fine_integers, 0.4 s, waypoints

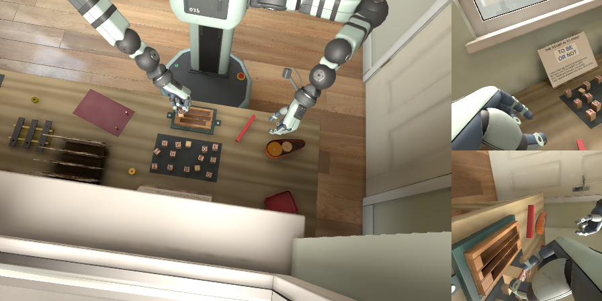R 447 -29 76, 56 6 -83, -7 100 2, 6, tips 13 26 104, 13 52 105, 5 38 53, -8 35 48. L 487 262 171, 5 -52 -85, -100 -4 -3, 14, tips 12 -21 105, 13 -58 105, 5 -37 62, -9 -33 56. Base. Camera 857 101 1026, -30 4 -95, -14 99 8
44654,-2910,7611,-852,25465,590,579,1290,2646,10396,1290,5189,10520,535,3781,5275,-829,3483,4760,48664,26242,17094,19539,-18938,5833,1401,1247,-2057,10480,1263,-5765,10518,510,-3670,6209,-867,-3345,5558,0,0,0

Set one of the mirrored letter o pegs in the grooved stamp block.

41836,-3364,6976,-368,25571,440,0,1378,3593,10113,1490,4089,10120,533,3790,5256,-829,3587,4653,48711,26241,17068,19545,-18935,5831,1354,1268,-2120,10453,1240,-5785,10515,565,-3667,6220,-887,-3349,5513,-1,8,-2
